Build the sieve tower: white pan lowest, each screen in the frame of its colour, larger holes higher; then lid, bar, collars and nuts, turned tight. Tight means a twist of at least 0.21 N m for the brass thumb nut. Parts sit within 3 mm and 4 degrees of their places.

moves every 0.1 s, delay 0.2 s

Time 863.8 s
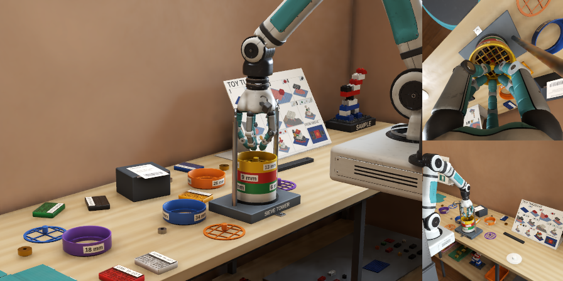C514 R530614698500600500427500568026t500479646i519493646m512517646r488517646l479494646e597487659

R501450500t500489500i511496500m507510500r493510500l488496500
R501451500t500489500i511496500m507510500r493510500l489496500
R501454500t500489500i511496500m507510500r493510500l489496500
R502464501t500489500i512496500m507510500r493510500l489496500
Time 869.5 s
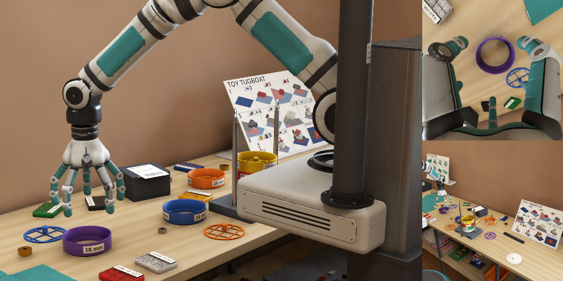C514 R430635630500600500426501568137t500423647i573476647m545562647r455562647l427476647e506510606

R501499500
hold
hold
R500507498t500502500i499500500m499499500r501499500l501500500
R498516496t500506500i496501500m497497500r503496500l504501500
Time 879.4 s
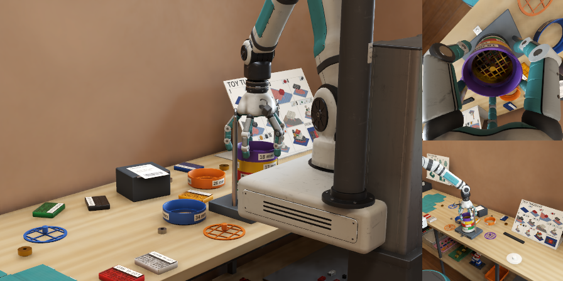C514 R530617699500600500426500568122t500430647i566479647m541556647r459556647l434479647e555491622

R501484499
R501491500
hold
hold
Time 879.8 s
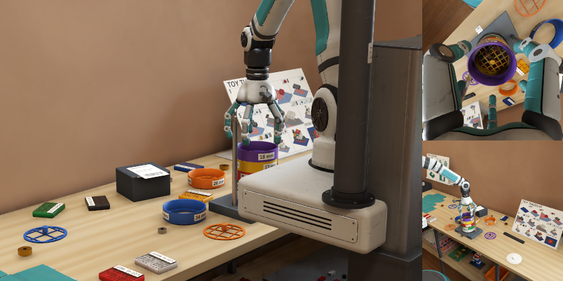C514 R530609699500600500426500568122t500430647i566479647m541556647r459556647l434479647e557489619

hold
hold
R501489499t500505500i497501500m498498500r502498500l503501500
R501477499t500508500i493502500m496495500r504495500l507502500
R500463499t500511500i490503500m494492500r506492500l510503500
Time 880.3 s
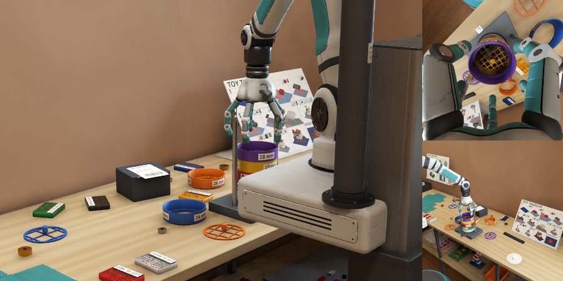C514 R530607699500600500426500568121t500431647i566479647m541555647r459556647l434479647e557489618

R500454499t500509500i489503500m493491500r507491500l511504500
R501448500t500506500i489504500m493491500r507491500l511504500
R503448503t500504500i489504500m493491500r507491500l511504500
R508455515t500504500i489504500m493490500r507490500l511503500
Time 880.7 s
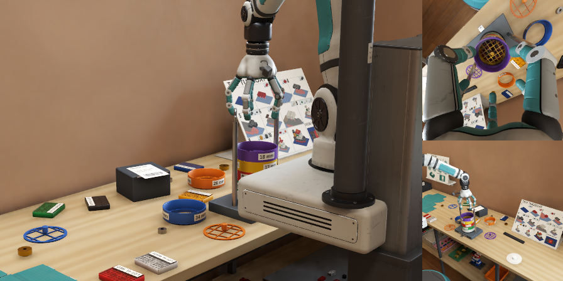C514 R530591699500600500426500568100t500442647i555482647m534547647r466547647l445482647e559487612

R513466528t500507500i489504500m493490500r507490500l511503500
R518485540t500509500i489504500m493490500r507490500l511504500
R521503545t500510500i489503500m493491500r507491500l511504500
R521518545t500511500i495501500m497496500r503495500l505502500
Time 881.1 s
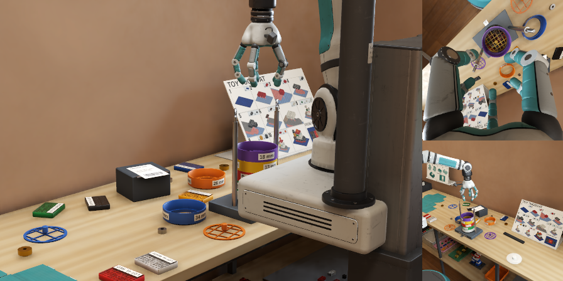C514 R534573708500600500426500568078t500448647i543486647m526536647r474536647l457486647e560486611

R519527541t500511500i496501500m497496500r503496500l505501500
R518533537t500502499i496501499m498496499r502496499l504501499
R517536534t500504498i490503497m494491497r506492497l510503497
R514540530t500503500i499500500m500499500r500499500l501500500
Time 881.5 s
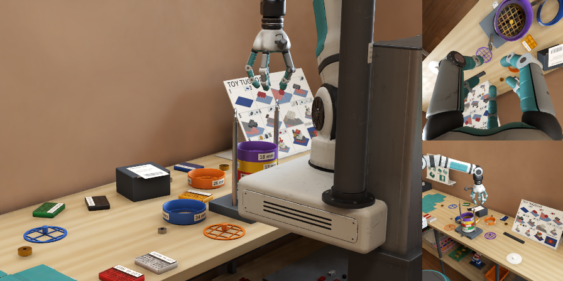C514 R543584729500600499426501568057t500462647i534489647m521529647r479529647l466489647e560496633

R512544526t500503499i498501499m498498499r502498499l502501499
R510547521t500506499i494502498m496495498r504495498l506502498
R508549517t500500501i503499501m502503501r498503501l497499501
R506551512t500500501i500500501m500501500r500501500l500500501
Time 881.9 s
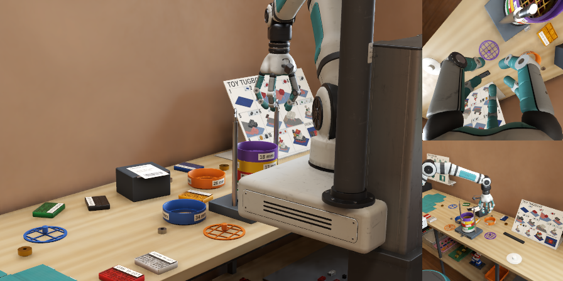C514 R549604742500600499426501568047t500465645i529490645m518524645r482524645l471491645e560507647

R504551507i506498502m504505502r496505502l494498502
R503549503
R501545501
R500535500
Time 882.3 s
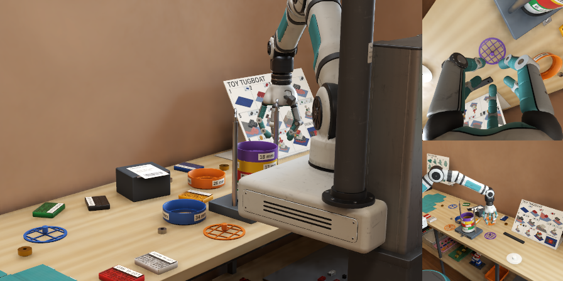C514 R551627746500600499426500568052t500465646i532489646m520527646r480527646l468490646e560517656

R500523499
R500510498
R500502498
hold
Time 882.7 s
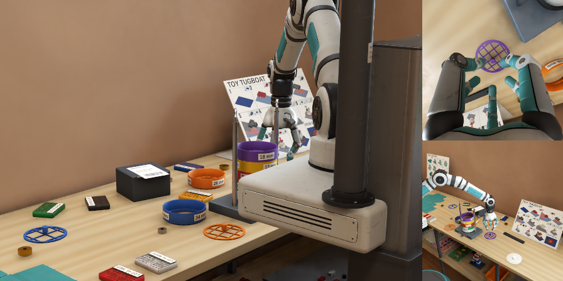C514 R551638746500600499426500568053t500465646i533489646m520528647r480528647l467489646e560522660

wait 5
R500498499
hold
hold
hold
R500508499t500503500i497501500m498497500r502497500l503501500
R500517499t500504500i496502500m497496500r503496500l504501500
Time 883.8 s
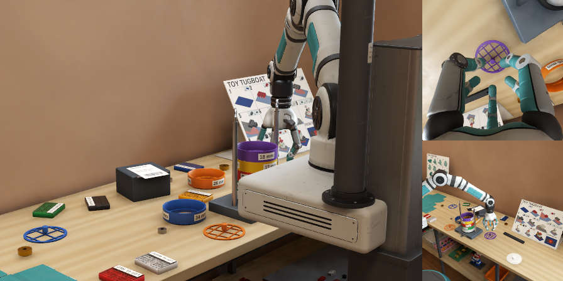C514 R551638746500600500426500568053t500465646i533489646m520528647r480528647l467489646e560522660

R500523500t500504500i496502500m497496500r503496500l504501500
R501524500t500504500i496502500m497496500r503496500l504502500
R501523499501500500500t500504500i495501500m497496500r503496500l504502500
R500519499t500504500i495501500m497496500r503496500l505502500
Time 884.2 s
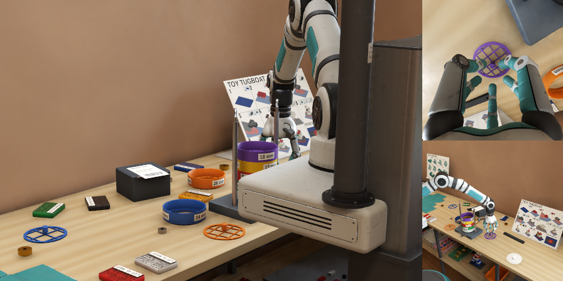C514 R550646747500600499426500568045t500469646i530491646m518524647r482524647l470490646e559526662

R500515498t500504500i495501500m497496500r503496500l505501500
R500510499t500504500i495502500m497496500r503496500l505501500
Rt500504500i495502500m497496500r503496500l505501500
R500500499t500504500i495502500m497496500r503496500l505502500
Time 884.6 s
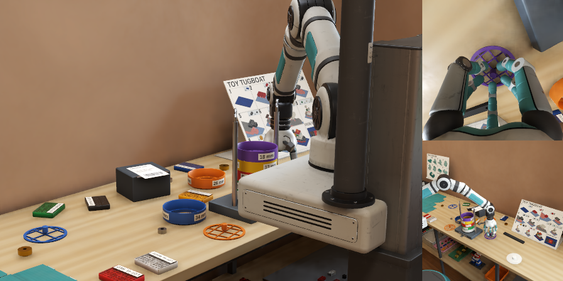C514 R551655747500600500426500568034t500474646i524492647m515520647r485520647l476492647e559531665

Rt500504500i495502500m497496500r503495500l505502500
Rt500504501i495502500m497495500r503495500l505502500
Rt500504501i495502500m496495500r504495500l505502500
Rt500505500i495501500m496495500r504495500l505502500
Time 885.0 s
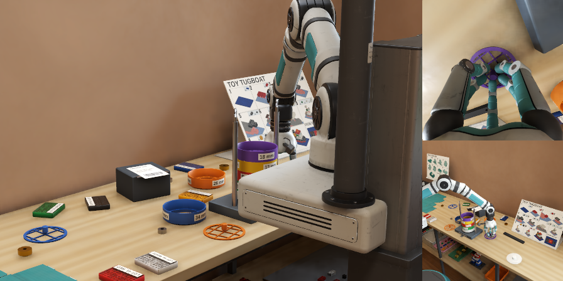C514 R551656747500600500426500568022t500480647i518494647m511515647r489514647l482494647e559532665

Rt500506500i494501500m496495500r504495500l505502500
Rt500506499i494502499m497496499r503496499l506502499
Ri497501499r501498499
Rt500504497i493502496m495494495r505493495l507502496
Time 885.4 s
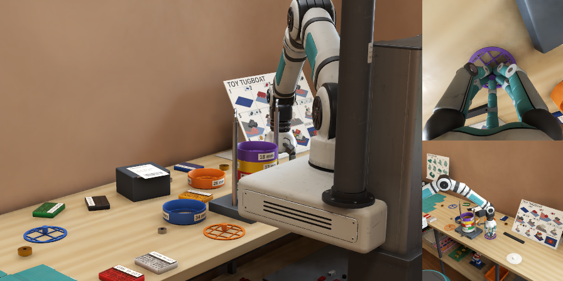C514 R551655747500600500426500568011t500485647i513496648m507510648r492510648l486496647e559532665

Rt500508495i488504492m492489491r509489491l512503492
R500495499t500511493i484505489m490486489r511485489l516505489
R500488499i485505490m490487490r510486490l515505490
R500477499t500510494
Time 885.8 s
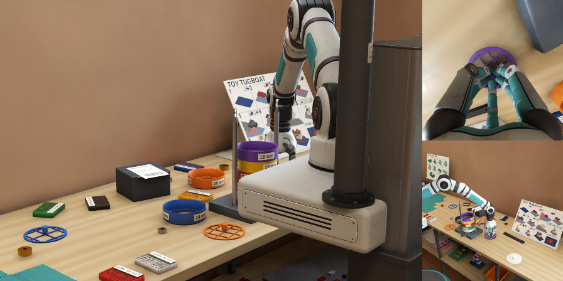C514 R551655747500600500426500568008t500486646i512496646m507509646r493509647l488496646e559531665

R500467498r510487490
R500456498
R500449497
R499446497
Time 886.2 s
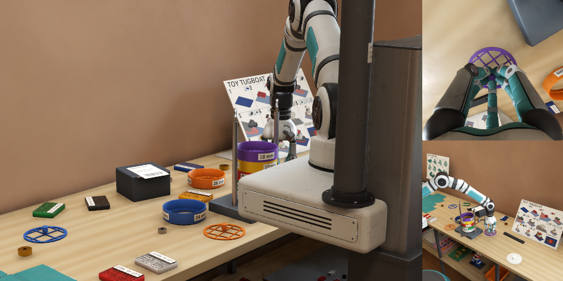C514 R551644747500600501426500568008t500486646i512496646m507509646r493509647l488497646e559526662

R498446496
R498446494
R497446492
R496447490
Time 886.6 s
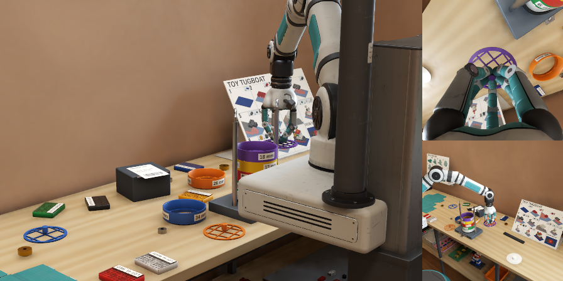C514 R550617745500600501427499568008t500486646i512496646m507509646r493509647l488497646e560512652

R495448488
R493449484
R492450480
R490453475
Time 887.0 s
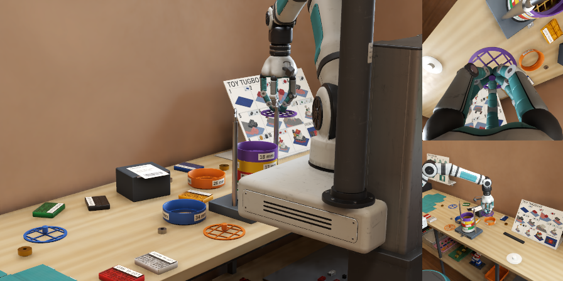C514 R547594740500600501426499568008t500486646i512496646m507509646r493509647l488497646e560503642

R487457470
R484465463
R482472458
R481482455
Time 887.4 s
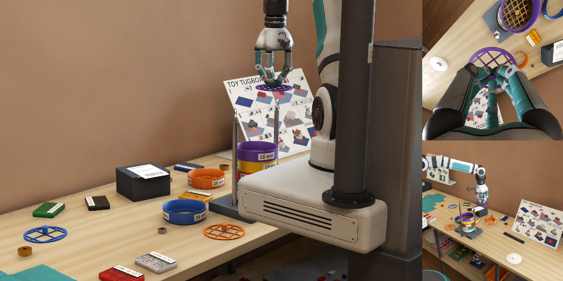C514 R543577729500600501426499568008t500486646i512496646m507509646r493509647l488497646e560496632

R480493453
R480506454
R482517458
R489533472
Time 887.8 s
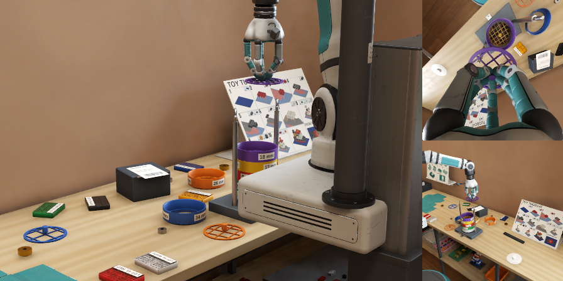C514 R533573706500600501426499568008t500486646i512496646m507509646r493509647l488497646e560486611

R496546487
R499550497
R500545500
R501535500
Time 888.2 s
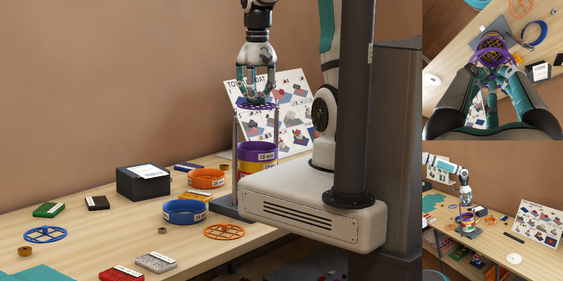C514 R530591699500600500427500568008t500486646i512496646m507509646r493509647l488497646e559486611

R501523499
R501510499
R501502499
hold
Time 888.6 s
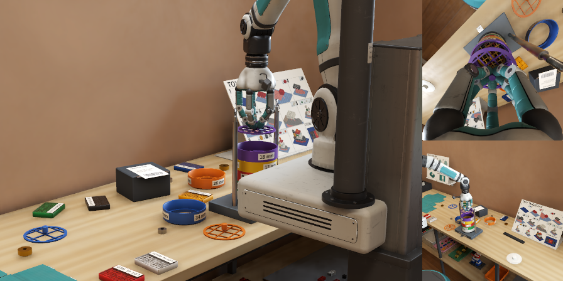C514 R529603699500600500426500568008t500486646i512496646m507509646r493509647l488497646e557488615

R501499500
Rm490488491l515504491
hold
R501499499
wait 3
R501500499
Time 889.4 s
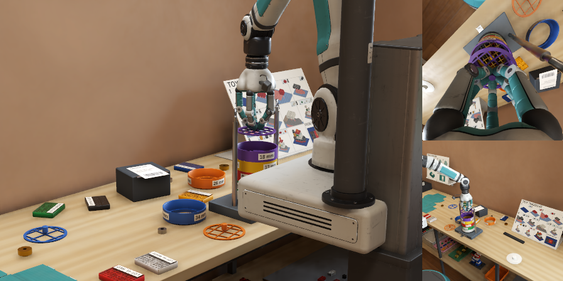C514 R530603699500600500426500568008t500486646i512496646m507509646r493509647l488497646e557488616

R502500500
hold
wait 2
R501508499
R501518499
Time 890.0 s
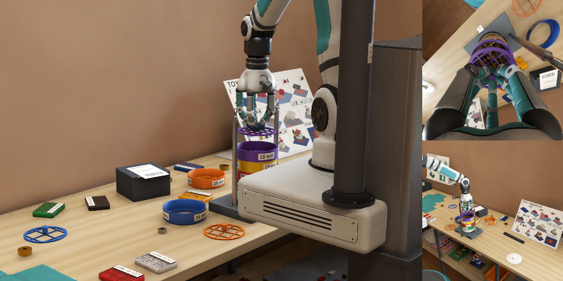C514 R530603699500600500426500568008t500486646i512496646m507509646r493509647l488497646e558488616

R501521499
R501520500
R501518500500500500500
R501517499
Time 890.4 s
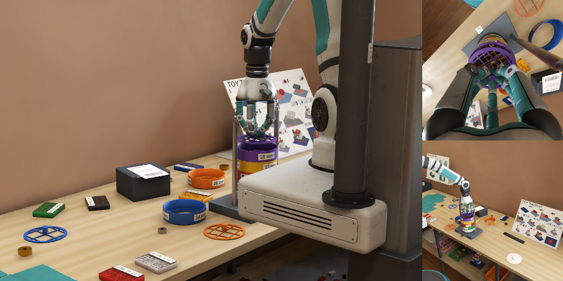C514 R530610699500600500426500568008t500486646i512496646m507509646r493509647l488496646e556490620

R501515499
R501513499
R501507499
hold
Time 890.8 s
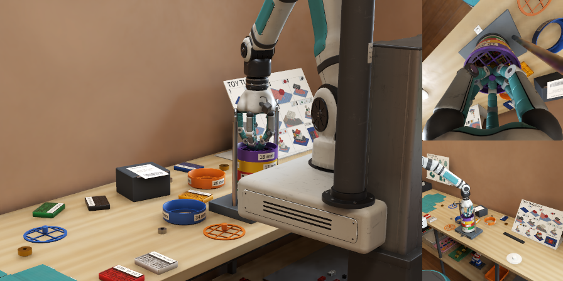C514 R530618699500600500426500568008t500486646i512496646m507509646r493509647l488496646e555492624

hold
Rt500508496i489504493m492491494r508491493l511503493
R501498500t500503499i496501498m497497498r503497498l504501498
Rt500499500i501500500m501500500r499500500l499500500
R500498499
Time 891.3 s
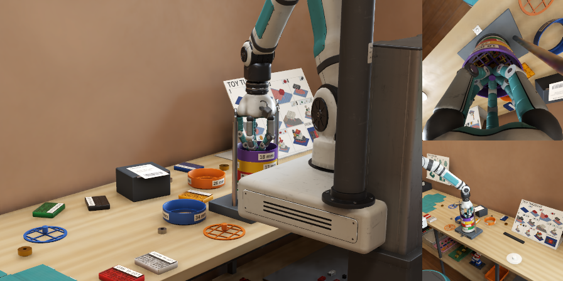C514 R530619699500600500426500568009t500486646i512496646m507509647r493509647l487496646e555492624

R500494499t500499499m500500499r500500499
R501487499i500500499m500501499r500501499l500500499
R501475500t500497499i503499499m502503499r498502499l497499499
R501465499t500493500i507498500m506508500r495508500l493497500
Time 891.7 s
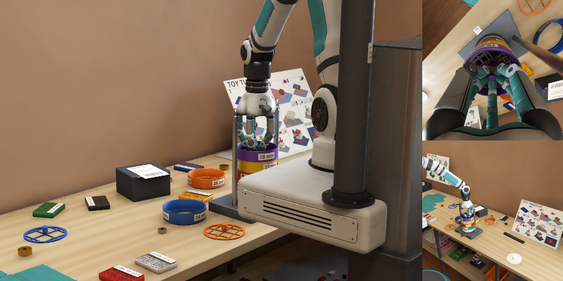C514 R530616699500600500426500568012t500484646i514496647m508510647r492510647l486496647e555491622

R501457499t500490500i511497500m507510500r493510500l489496500
R500451499t500489501i511496501m508510501r492511501l489496501
R500448500t500489501i511496501m507510501r493510501l489496501
R500449501t500489500i511496500m507510500r493510500l489496500
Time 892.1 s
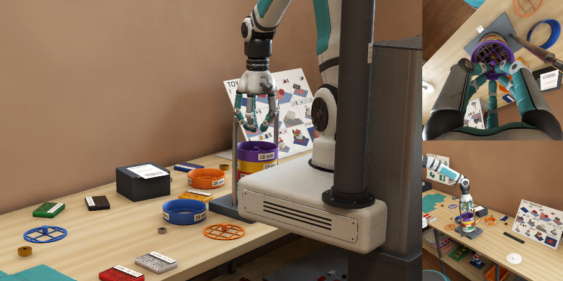C514 R530598699500600500426500568033t500474646i523493646m514519646r486519646l477493646e558487613

R497451505t500489500i511496500m507510500r493510500l489496500
R492455512t500489500i512496500m507510500r493510500l489496500
R484470525t500489500i512496500m507510500r493510500l488496500
R478488536t500489500i512496500m507510500r493510500l488497500
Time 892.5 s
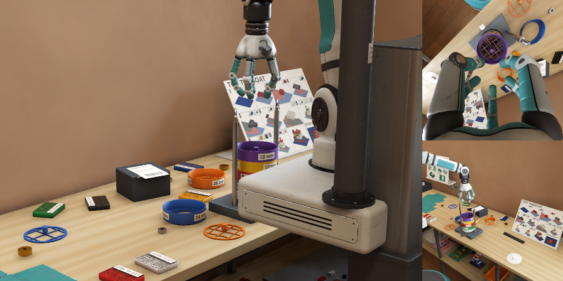C514 R529579701500600500427500568057t500462646i534489646m521529646r479529647l466489646e560485608

R475507540t500488500i511497500m507510500r493510500l488497500
R475520539t500488500i511497500m507509500r493509500l489497500
R478528536t500489500i511497500m507509500r493509500l489496500
R480533533t500489500i511496500m507509500r493510500l489496500
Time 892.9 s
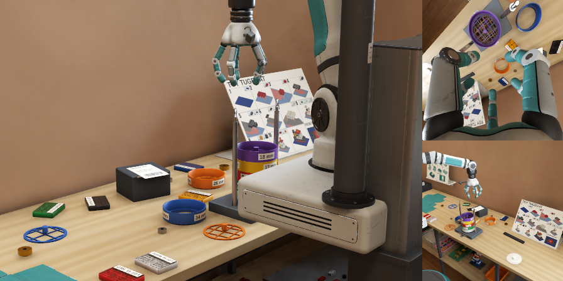C514 R517577718500600499427501568089t500446647i549484647m530542647r470542647l451484647e552493625

R481536530t500489500i512496500m507510500r493510500l489496500
R481537528t500489500i512496500m507510500r493510500l489496500
R482538528t500489500i511496500m507510500r493509500l489496500
R483539528t500490500i510497500m506509500r493509500l489497500
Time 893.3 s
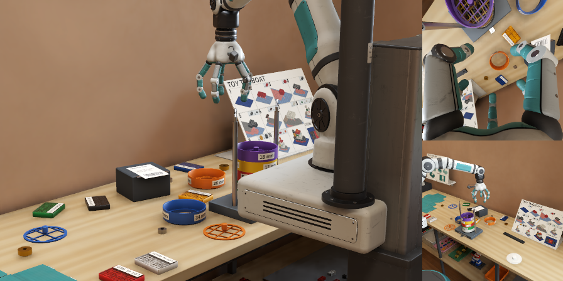C514 R509591731500600499426501568113t500434647i561480647m538552647r462552647l439480647e547502637

R484539526t500494500
R484540524t500498500
R487543521
R490545516
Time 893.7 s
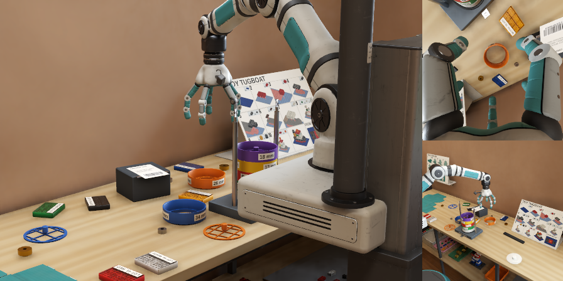C514 R501608743500600499426501568137t500423647i572477647m544561647r455562647l428477647e540517651

R494544509
R497541504
R500532500
R501521499
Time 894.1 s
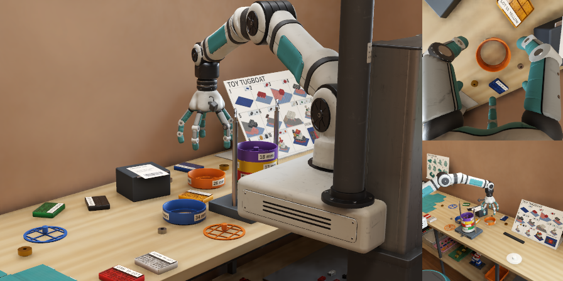C514 R497628749500600499426501568137t500423647i573477647m545562647r455562647l427477647e536533660

R501510499
hold
hold
hold
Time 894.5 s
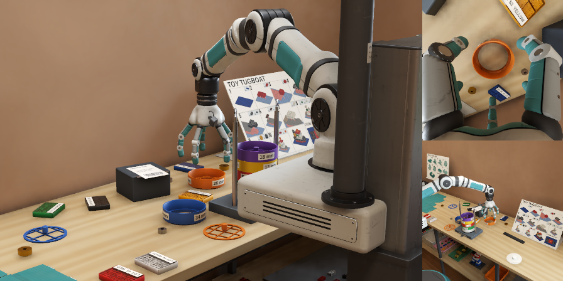C514 R497637750500600500426500568137t500423647i573477647m545562647r455562647l427477647e535538662

hold
R500508499t500504500i498501500m499498500r501498500l502500500
R500517499t500506500i496501500m498497500r502497500l504501500
R500523499m498497500
R500524500i496501500m498497500r502497500l504501500
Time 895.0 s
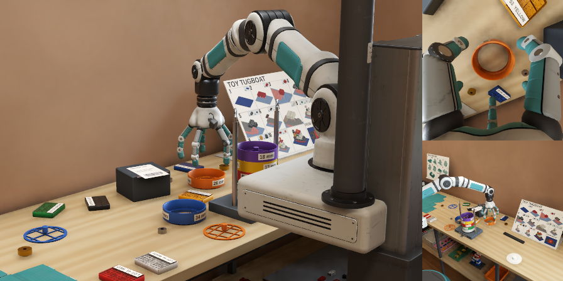C514 R497641749500600500426500568133t500427647i571477647m544561647r455561647l429477647e535540662

R500523499i496501500m498497500r502497500l504501500
R500519499t500501500i496501500m498497500r502497500l504501500
R500514499t500502500i496501500m498497500r503497500l504501500
R501510499t500503500i496501500m498496500r503497500l504501500
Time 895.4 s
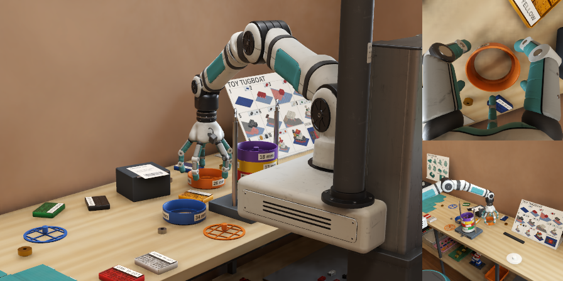C514 R497650750500600500426500568126t500429647i567478647m542558647r458558647l433478647e534545664

R501505499t500503500i496501500m498496500r503497500l504501500
Rt500503500i496501500m497496500r502497500l504502500
Rt500503500i496502500m497497500r502496500l504502500
Rt500503500i496502500m497497500r502496500l504502500
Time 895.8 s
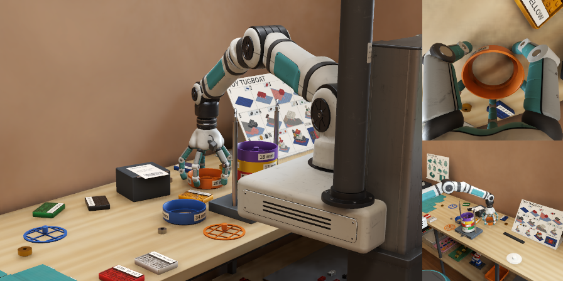C514 R497654750500600500426500568117t500433647i562480647m539553647r461554647l438480647e534548665

Rt500503500i496502500m497496500r502496500l504501500
Rt500503500i496501500r503497500l500499500
Rt500503500i501500500m501500500r500501500
Rt500503500i501500500m501501500r500501500
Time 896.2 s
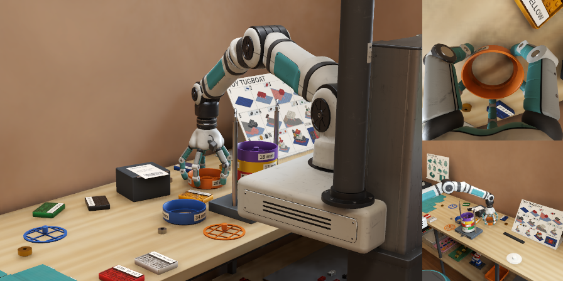C514 R497654750500600500426500568110t500437647i560480647m537551647r462551647l439480647e534548665

Rt500501500i497501500m498497500r503497500l504502500
Rt500505500i489503500m493490500r507491500l510504500
Rt500510500i483505499m488484499r511485499l516506499
R500495499t500511499i483506498m488485498l517506498
R500489499m489486498
R501479499r510487498
R501470498
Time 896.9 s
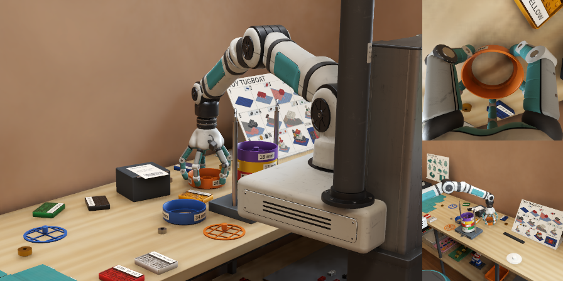C514 R497653750500600500426500568107t500438647i558481647m536549647r464550647l441480647e534547664

R502460496i484506498
R504453493
R508451488
R511452483
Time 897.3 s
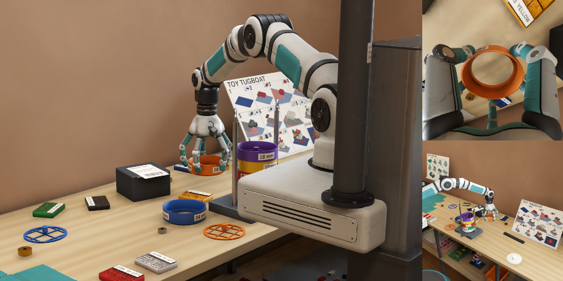C514 R497639749500600500426500568107t500438647i558481647m536549647r464550647l441480647e535535661

R513453480
R514454478
R514455477
R514455477
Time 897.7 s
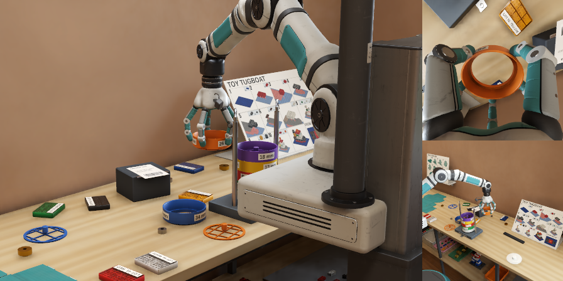C514 R502618741500600501427499568107t500438647i558481647m536549647r464550647l441480647e540517651

R514456477
R515456478
R516456477
R516457476
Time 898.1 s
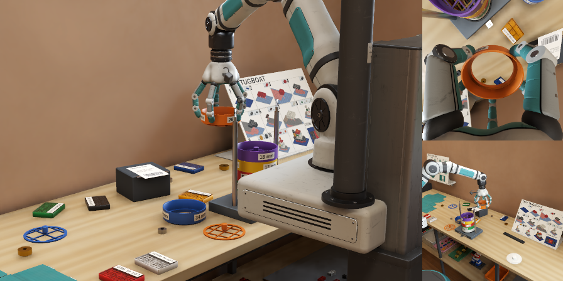C514 R508598731500600501426499568107t500438647i558481647m536549647r464550647l441480647e546503639

R517459473
R518461471
R520465468
R523473465i485507499r511487499
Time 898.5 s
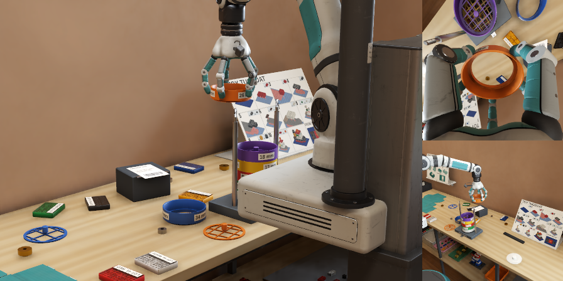C514 R516580720500600501426499568107t500438647i558481647m536549647r464550647l441480647e553493625

R525489462
R525506462
R518525472
R511540484
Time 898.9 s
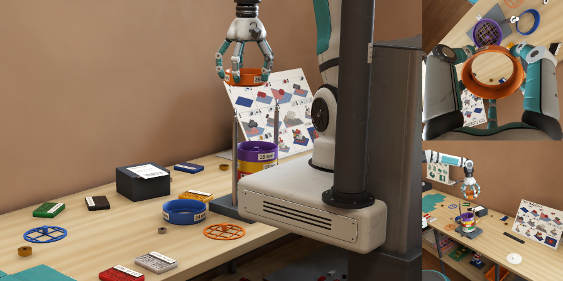C514 R526572704500600501426499568107t500439647i558481647m536550647r464550647l441481647e560485608

R505546494
R502543499
R501532500
R501521500
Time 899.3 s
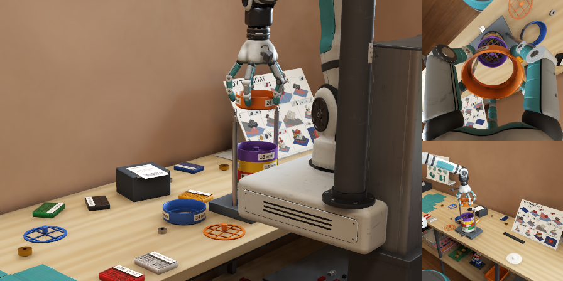C514 R530589698500600500426500568107t500439646i558481647m536550647r464550647l442481647e559486610

R501510499
hold
hold
hold
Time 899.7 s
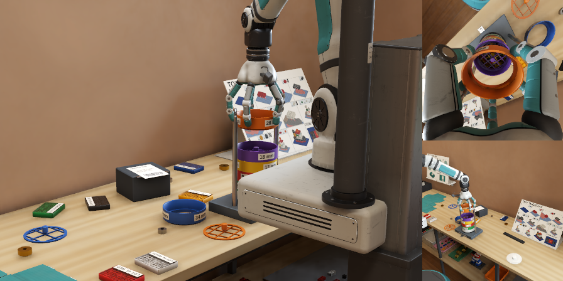C514 R530598698500600500426500568107t500439646i558481647m536550647r464550647l442481647e558487613

hold
R500507500
R500516500
R501522500
R501524500
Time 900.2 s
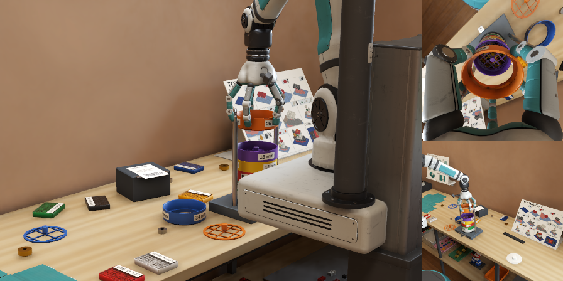C514 R530600698500600500426500568107t500439646i558481647m536550647r464550647l442481647e558488615

R501520500
R501514500
R501510499
R501508499
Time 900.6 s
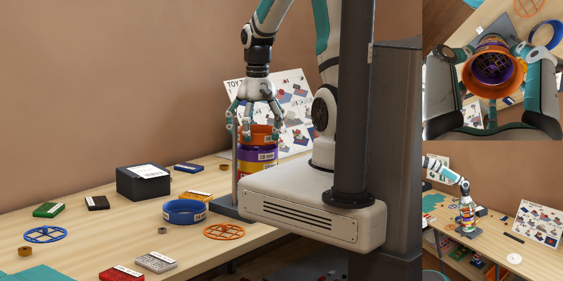C514 R530610699500600500426500568107t500439646i558481647m536550647r464550647l442481647e556489619

R500504499
hold
R501500499
hold
